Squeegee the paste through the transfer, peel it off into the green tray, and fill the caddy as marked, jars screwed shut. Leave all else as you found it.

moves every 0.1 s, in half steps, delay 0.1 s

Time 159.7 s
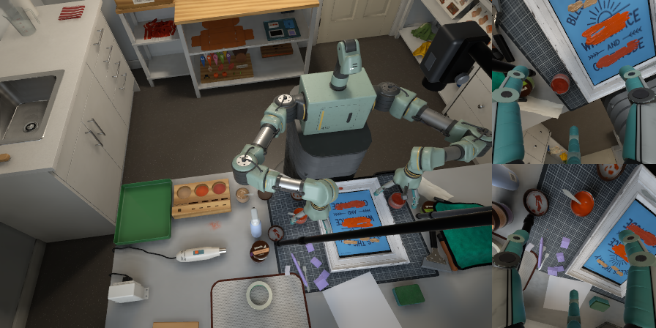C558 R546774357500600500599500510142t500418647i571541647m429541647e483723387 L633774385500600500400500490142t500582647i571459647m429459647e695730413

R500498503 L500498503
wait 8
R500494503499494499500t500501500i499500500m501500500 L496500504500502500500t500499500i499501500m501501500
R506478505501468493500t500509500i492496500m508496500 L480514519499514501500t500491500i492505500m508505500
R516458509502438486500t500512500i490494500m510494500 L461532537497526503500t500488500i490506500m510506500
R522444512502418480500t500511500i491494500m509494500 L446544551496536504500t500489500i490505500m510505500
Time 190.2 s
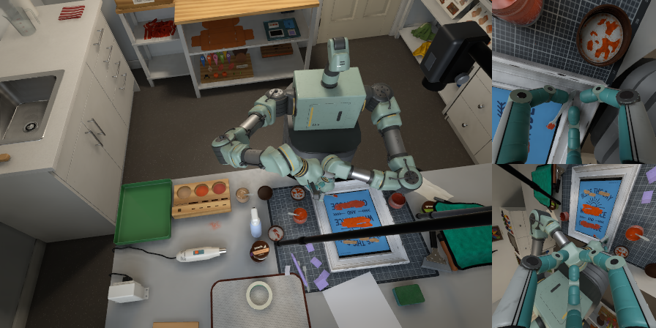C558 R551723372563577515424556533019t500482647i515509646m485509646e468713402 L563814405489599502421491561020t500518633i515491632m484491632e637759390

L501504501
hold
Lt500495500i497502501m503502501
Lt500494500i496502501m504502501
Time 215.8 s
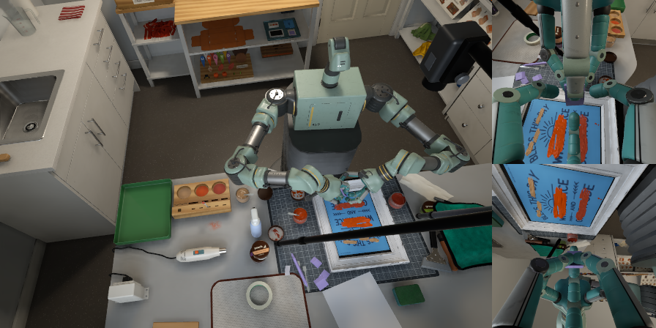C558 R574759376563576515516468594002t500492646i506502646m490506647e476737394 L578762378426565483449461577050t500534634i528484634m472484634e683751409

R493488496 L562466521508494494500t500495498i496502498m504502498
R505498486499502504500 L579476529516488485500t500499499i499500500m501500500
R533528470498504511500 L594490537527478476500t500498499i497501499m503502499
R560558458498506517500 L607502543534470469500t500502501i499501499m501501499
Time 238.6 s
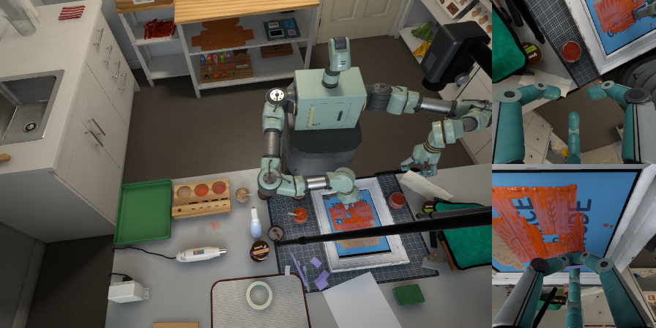C558 R598806389534594504538483591001t500492646i506501646m490507648e505750387 L652765405500600500401500490044t500530633i526485633m474485633e708727442

R602506528
R572514519
R542520511
R514518505
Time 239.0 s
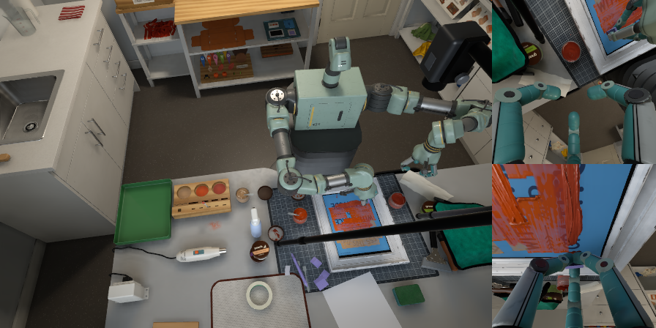C558 R615808393534594504538483591001t500492646i506501646m490507648e524752387 L652765405500600500401500490044t500530633i526485633m474485633e708727442

R499508501
R469506499t500512494i484493490m518488488
R439506496t500513492i482492488m520487486
R413506494t500515491i480491486m522486484
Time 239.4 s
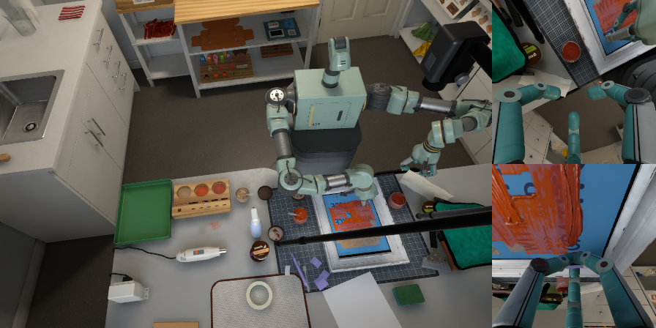C558 R613809393534594503538483591002t500492646i506501646m490506647e524753387 L652765405500600500401500490044t500530633i526485633m474485633e708727442

R403502493
R403500493
R403500493
R405500492
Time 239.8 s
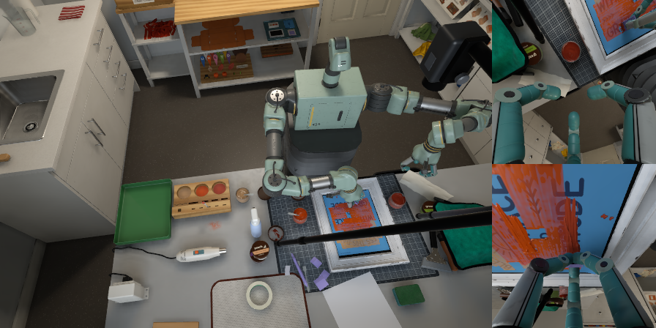C558 R598810392535594503538483591001t500492646i506501646m490506647e509754387 L652765405500600500401500490044t500530633i526485633m474485633e708727442

R405500492
R405500492m522486485e413490518
R405500495e413486521
R405500495
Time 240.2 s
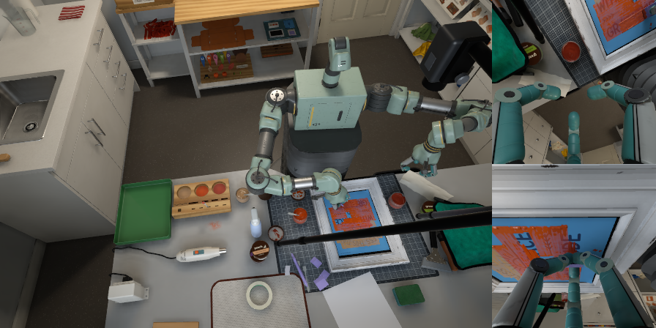C558 R582810390535594503538483591001t500492646i506501646m490506647e493753390 L652765405500600500401500490044t500530633i526485633m474485633e708727442

R411496494
R439482496
R473460494
R499434483t500513493i483493489m519488488
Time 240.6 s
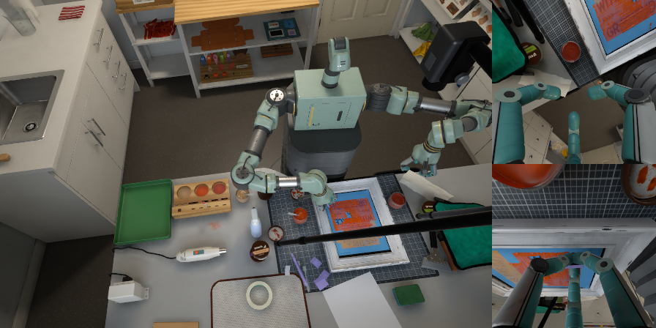C558 R569808389534594503538483591001t500492646i506501646m490506647e479751394 L652765405500600500401500490044t500530633i526485633m474485633e708727442

R506416467t500510494i486495491m516489490
R503404452
R502396442
R501392436
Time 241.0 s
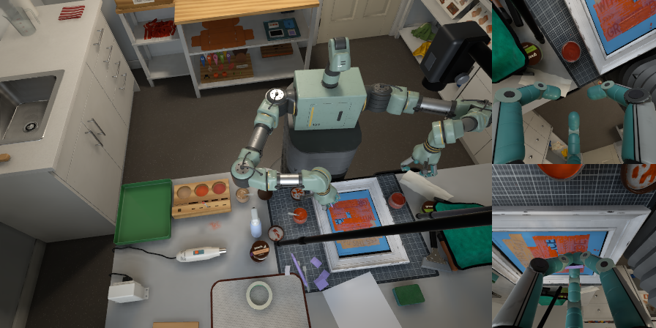C558 R570794382534594503538483591002t500492646i506501646m490507647e480742393 L652765405500600500401500490044t500530633i526485633m474485633e708727442

R501392436
R503394438
R502402442
R501432460
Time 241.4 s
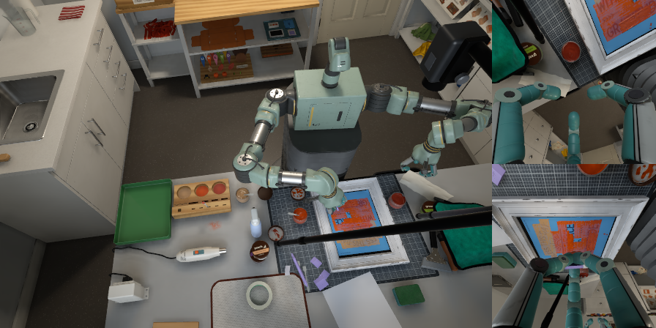C558 R570775370534594504538483591002t500492646i506501645m490507647e484729391 L652765405500600500401500490044t500530633i526485633m474485633e708727442

R499462480
hold
hold
hold
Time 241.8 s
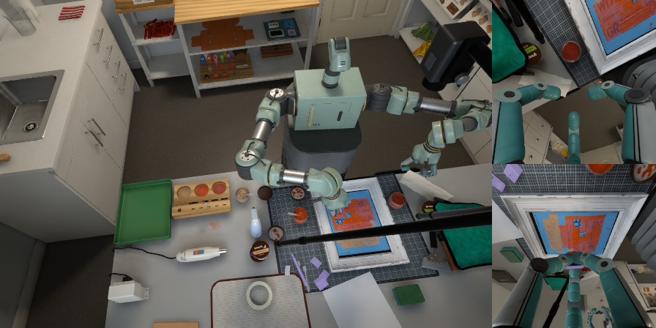C558 R570768366534594504538483591002t500492646i506501645m490507647e486723391 L652765405500600500401500490044t500530633i526485633m474485633e708727442

hold
hold
R526530507
R552560512
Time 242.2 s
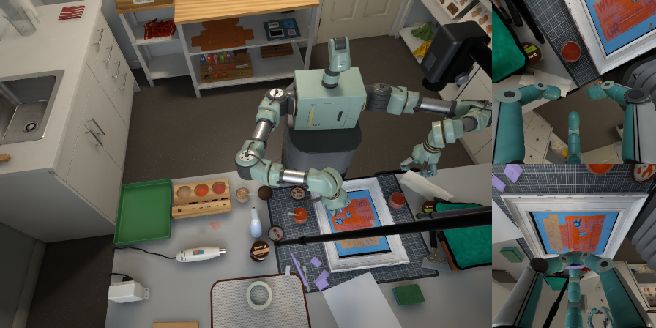C558 R571768366534594503538483591002t500492646i506501645m490507647e486723391 L652765405500600500401500490044t500530633i526485633m474485633e708727442

R574586516
R577588516
R577588516
R574588516
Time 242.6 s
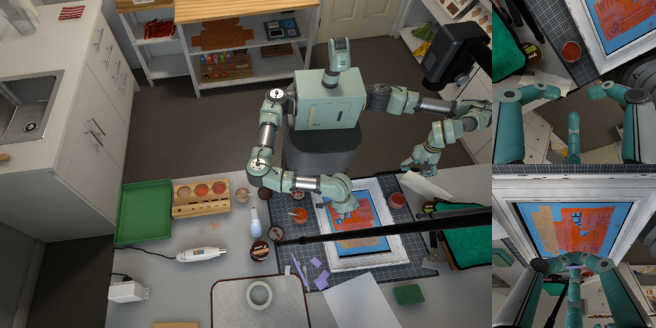C558 R584783368534594504538483591002t500492646i506501645m490507647e495731388 L652765405500600500401500490044t500530633i526485633m474485633e708727442

R574586516
R574586516t500511494i485494491m517489489
R570580515
R559572513i486495492
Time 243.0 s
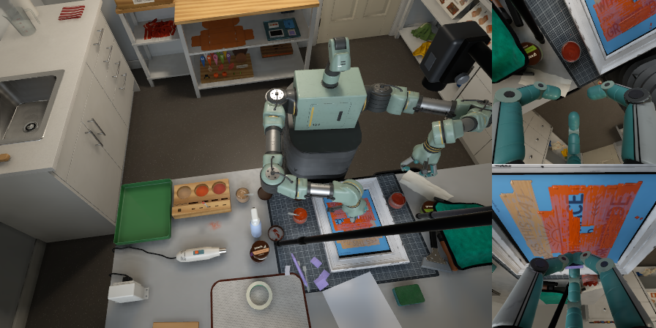C558 R597799371534594504538483591001t500492646i506501645m490507647e507741386 L652765405500600500401500490044t500530633i526485633m474485633e708727442

R541554508t500512494i484494490m518488488
R524538506t500511495i486495492m516489490
R510520504
R500508503
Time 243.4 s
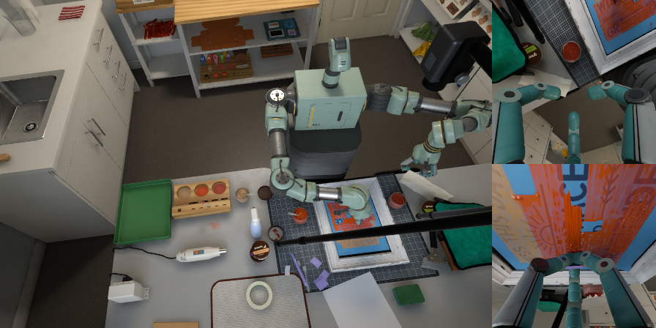C558 R605809372534594504538483591001t500492646i506501646m490507647e516749386 L652765405500600500401500490044t500530633i526485633m474485633e708727442

R480506501t500512493i484493490m518488488
R460506499t500513492i482492488m520487486
R446506497t500515491i481491486m522486484
R438502497
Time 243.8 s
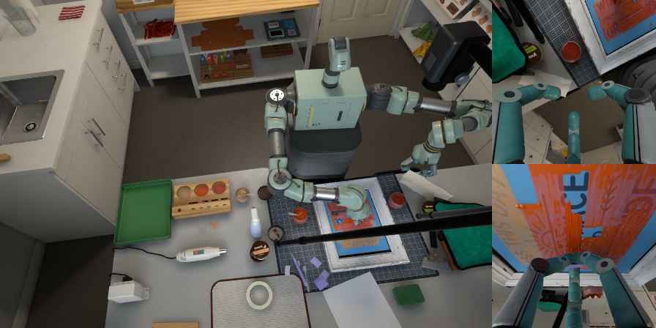C558 R602810372534594503538483591002t500492646i506501646m490507647e514750386 L652765405500600500401500490044t500530633i526485633m474485633e708727442

R436500496m522486485
R435500497
R438500497
R438500497
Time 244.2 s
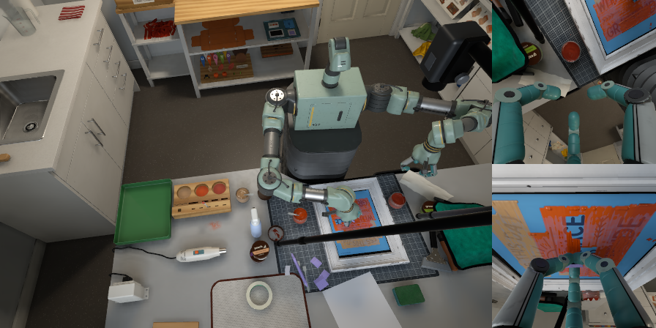C558 R591810371535594503538483591001t500492646i506501645m490507647e504750387 L652765405500600500401500490044t500530633i526485633m474485633e708727442

R439500496
R437500494
R436500496
R436500496
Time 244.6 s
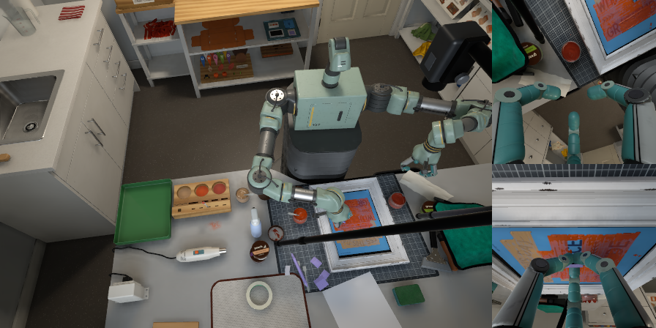C558 R581810370535594503538483591001t500492646i506501645m490507647e495750389 L652765405500600500401500490044t500530633i526485633m474485633e708727442

R436500496
R442498496
R467486500
R500474506
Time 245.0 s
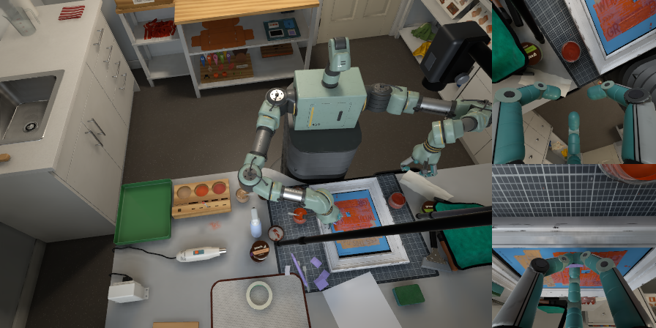C558 R571810369535594503538483591001t500492646i506501645m490507647e486749391 L652765405500600500401500490044t500530633i526485633m474485633e708727442

R540470515
R569476525t500510494i486495492m516489490
R591488537
R598498541
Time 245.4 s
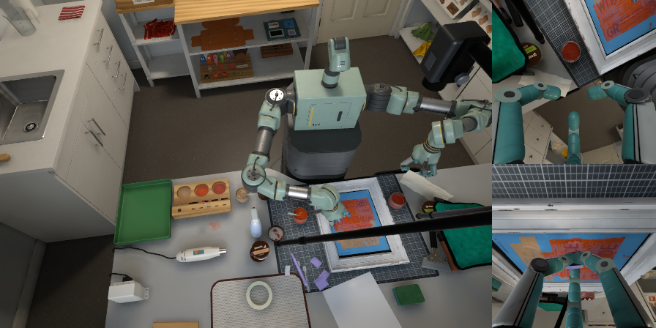C558 R579806371534594503538483591001t500492646i506501646m490507647e490747390 L652765405500600500401500490044t500530633i526485633m474485633e708727442

R591504540
R575510530
R549518520
R529522510
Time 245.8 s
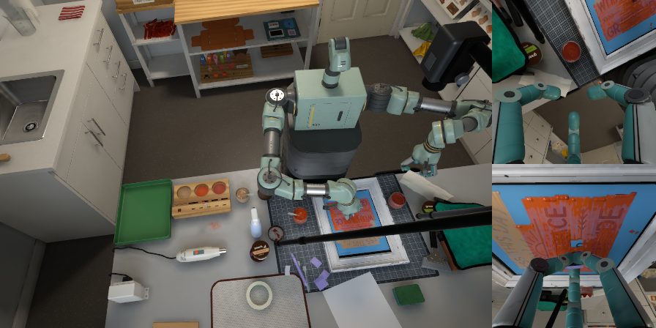C558 R595807378534594504538483591002t500492646i506501646m490507647e504748387 L652765405500600500401500490044t500530633i526485633m474485633e708727442

R512516505
R500506503
R480506501t500512494i484493490m518488488
R460506499t500513492i482492488m520487486
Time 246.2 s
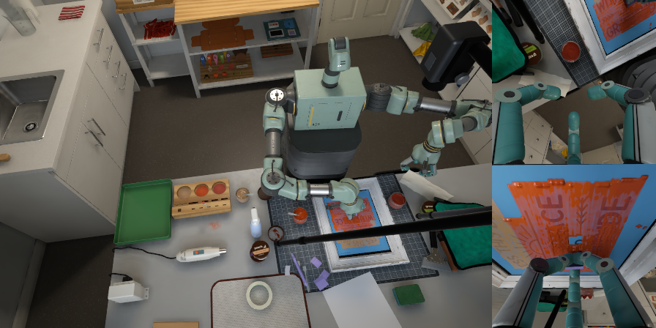C558 R597809378534594503538483591001t500492646i506501645m490507647e508750387 L652765405500600500401500490044t500530633i526485633m474485633e708727442

R446506497t500515492i481491487m522486485
R439502496
R436500496t500515491
R439498496
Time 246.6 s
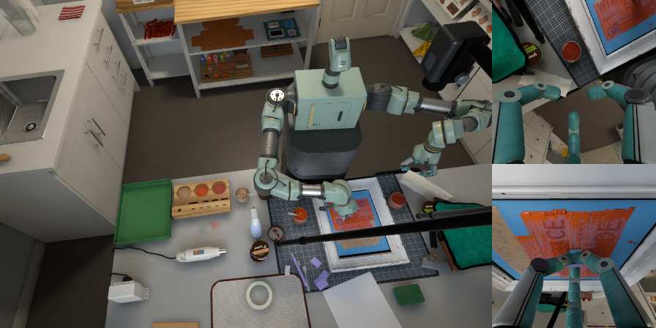C558 R589810377535594503538483591002t500492646i506501646m490507647e501751388 L652765405500600500401500490044t500530633i526485633m474485633e708727442

R465486500
R499474507
R537472525t500513493i483493489m519487488
R561478542t500510495i486495492m516489490
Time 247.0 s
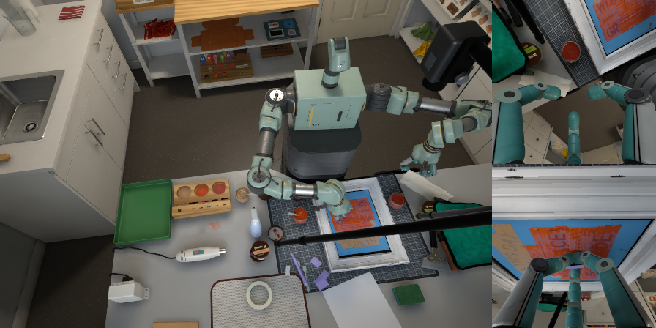C558 R585807377534594503538483591001t500493646i506501646m491507647e495749389 L652765405500600500401500490044t500530633i526485633m474485633e708727442

R576490559
R582496564
R577504562e576504494
R565510551
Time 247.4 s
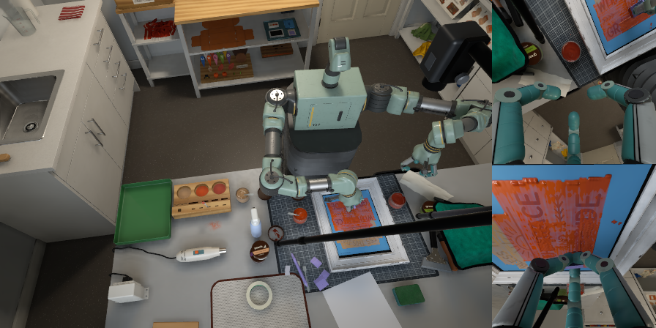C558 R599806387534594503538483591002t500492646i506501646m491507648e506749387 L652765405500600500401500490044t500530633i526485633m474485633e708727442

R544518532
R525522517
R510516507
R500508503
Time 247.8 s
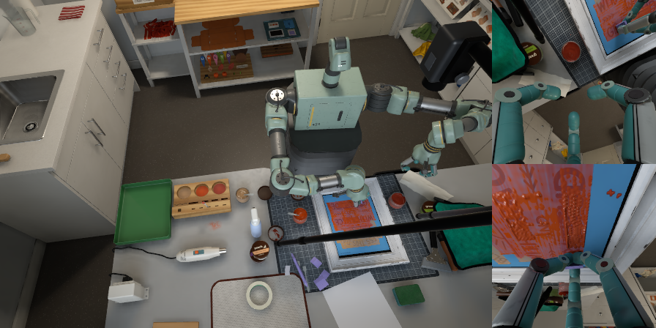C558 R606809392534594503538483591001t500492646i506501646m491507647e516750387 L652765405500600500401500490044t500530633i526485633m474485633e708727442

R480506501t500512493i484494490m518487488
R459506498t500514492i482493488m520486486
R443506497t500515491i480492486m522486484
R438502497
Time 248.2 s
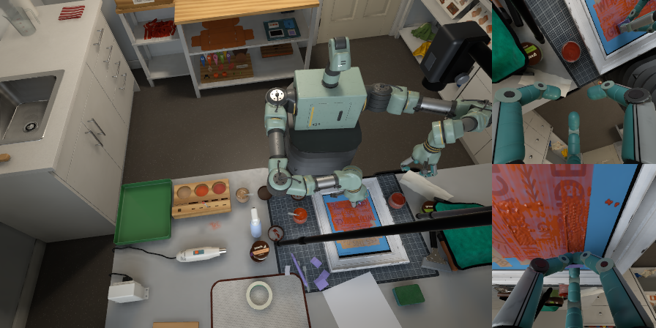C558 R603810392534594503538483591002t500492646i506501646m490507647e514751387 L652766405500600500401500490044t500530633i526485633m474485633e708727442

R436500496
R435500495m522486485
R435500495
R436500496
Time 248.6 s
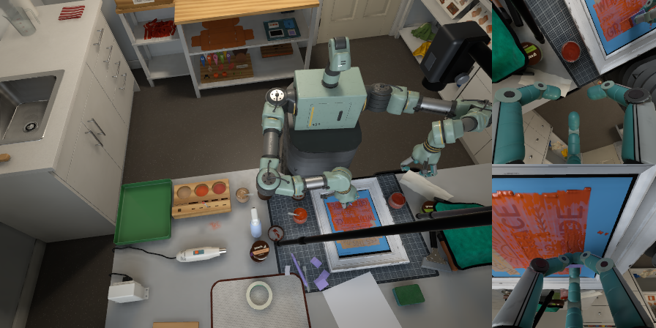C558 R592810391535594503538483591001t500492646i506501645m490507647e503751388 L652765405500600500401500490044t500530633i526485633m474485633e708727442

R437500494
R437500494
R436500496
R439498496
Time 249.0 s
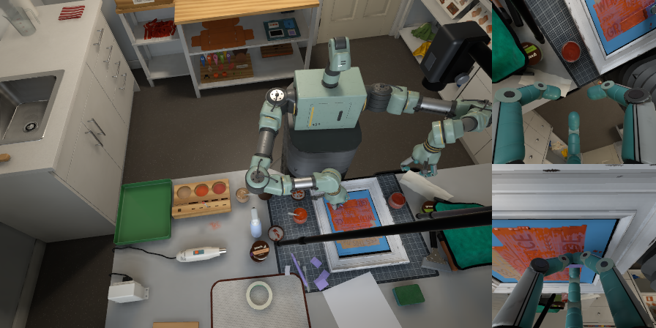C558 R582810390535594503538483591001t500492646i506501646m490507647e493751390 L652765405500600500401500490044t500530633i526485633m474485633e708727442

R459484498
R482472499
R497472500t500513492i483493489m519487487
Rt500510495i486495492m516489490
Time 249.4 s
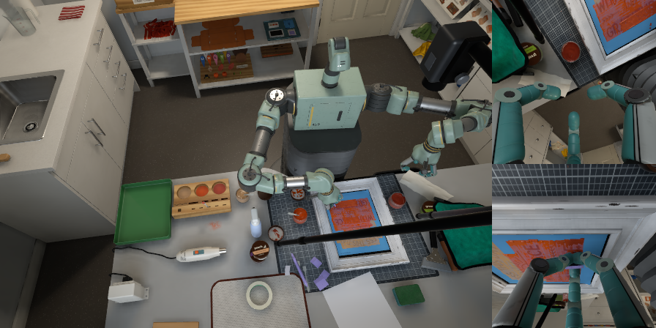C558 R576807389534594503538483591001t500492646i506501645m491507647e486749391 L652765405500600500401500490044t500530633i526485633m474485633e708727442

hold
R499496501
hold
hold
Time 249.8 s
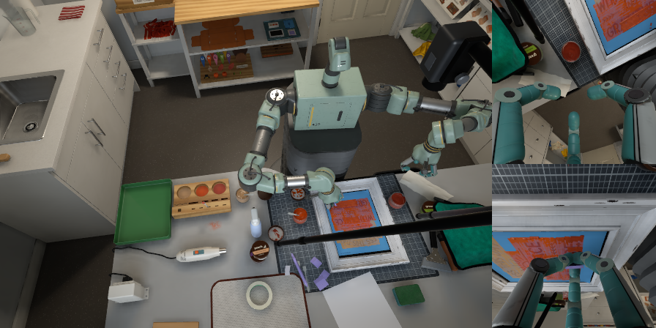C558 R576806389534594504538483591002t500492646i506501646m490507647e486748391 L652765405500600500401500490044t500530633i526485633m474485633e708727442

hold
R498474493
R495450482
R491424465
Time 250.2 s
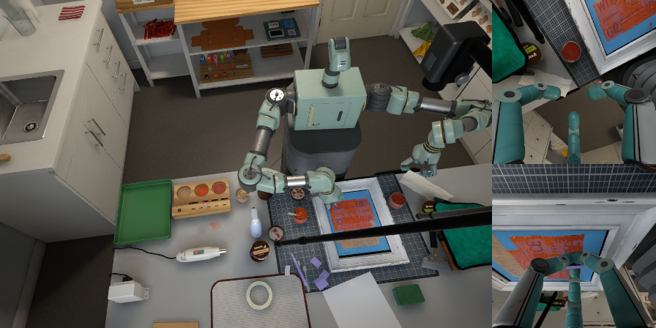C558 R576804388534594503538483591002t500492646i506501646m490507647e486747391 L652765405500600500401500490044t500530633i526485633m474485633e708727442

R485416454
R485410446
R483410444
R483410444
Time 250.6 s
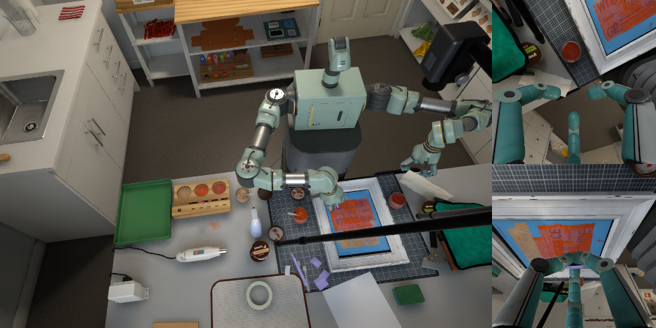C558 R574789380534594503538483591002t500492646i506501646m490507647e485738391 L652765405500600500401500490044t500530633i526485633m474485633e708727442

R482410446
R482412446
R485418451
R490442466
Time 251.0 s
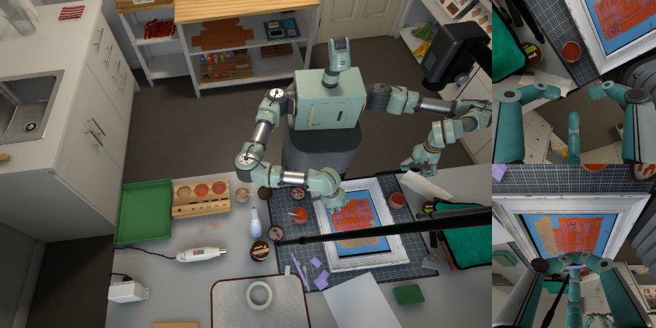C558 R571773369534594504538483591002t500492646i506501646m490507647e485727391 L652765405500600500401500490044t500530633i526485633m474485633e708727442

R494468483
hold
hold
hold
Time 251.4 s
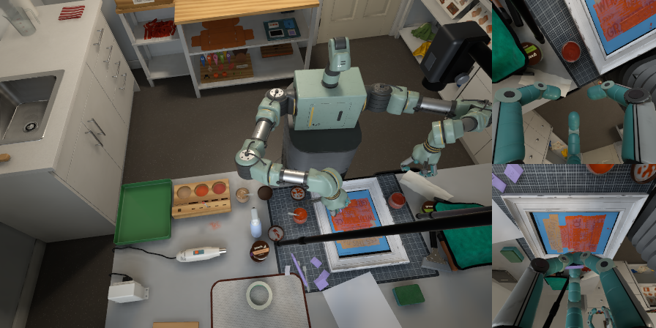C558 R570768366534594504538483591002t500492646i506501646m490507647e486722391 L652765405500600500401500490044t500530633i526485633m474485633e708727442

hold
hold
R526530507
R554562512
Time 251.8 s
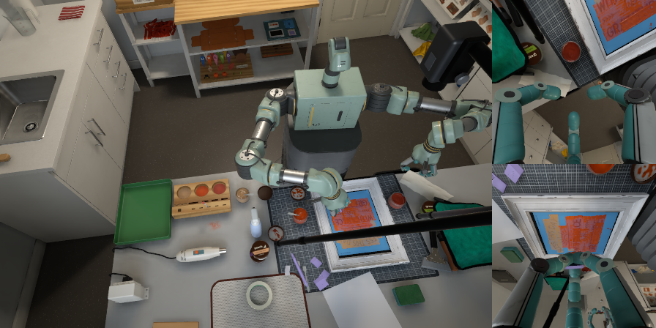C558 R570768366534594503538483591002t500492646i506501646m490507647e486722391 L652765405500600500401500490044t500530633i526485633m474485633e708727442

R576588518
R577590516
R577590516
R576590518
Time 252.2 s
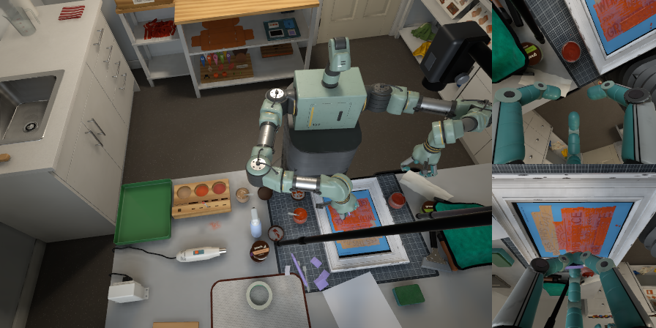C558 R584783368534594504538483591002t500492646i506501646m490507647e495730388 L652765405500600500401500490044t500530633i526485633m474485633e708727442

R576588518
R574586516t500511494i485494491m517488489
R567580515i486495491m516489489
R556570513
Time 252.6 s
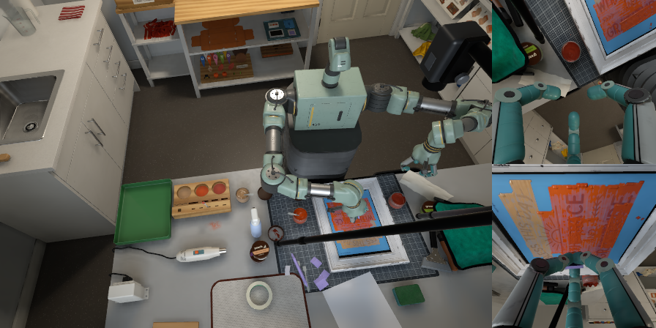C558 R598800371534594504538483591001t500492646i506501646m490507647e508741386 L652765405500600500401500490044t500530633i526485633m474485633e708727442

R537554510t500512493i484493490m518488488
R522538506t500510494i486495491m516489489
R509520502
R499508501
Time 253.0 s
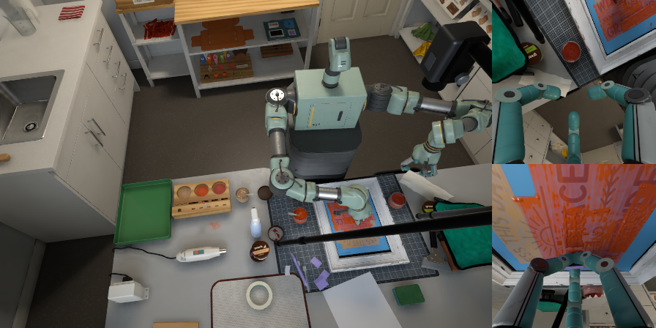C558 R605809372534594504538483591001t500492646i506501645m491507647e516749386 L652765405500600500401500490044t500530633i526485633m474485633e708727442

R483504501t500512493i484494490m518488488
R466502499t500514493i482492489m520487487
R450502498t500515492i480491487m522485485
R446500497t500515491
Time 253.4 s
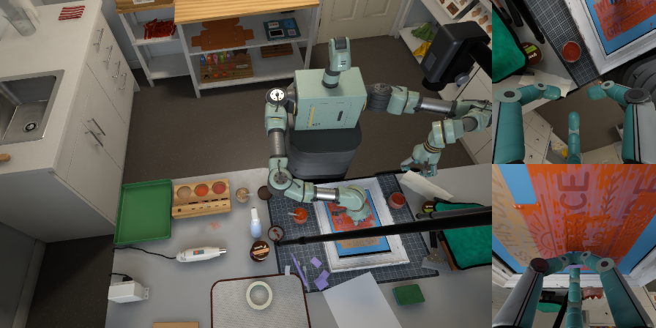C558 R602810372534594503538483591002t500492646i506501646m490507647e514749386 L652765405500600500401500490044t500530633i526485633m474485633e708727442

R445500498
R446500497
R446502497
R446502497
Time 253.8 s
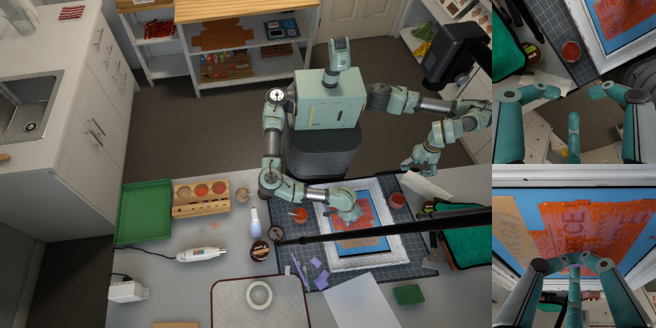C558 R593810371535594503538483591002t500492646i507500646m491507647e505749387 L652765405500600500401500490044t500530633i526485633m474485633e708727442

R446502497
R446500497
R446500497
R450498498
